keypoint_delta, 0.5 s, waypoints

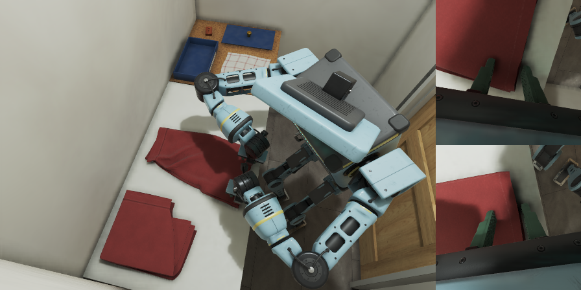R 142 1037 566, -2 97 26, 95 10 -30, 42. L 87 1038 395, -5 99 16, 94 10 -31, 43. Base. Camera 1059, 0 85 52, 100 0 0

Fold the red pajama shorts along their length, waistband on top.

R499506500 L499506501496499501505500498 B500500500
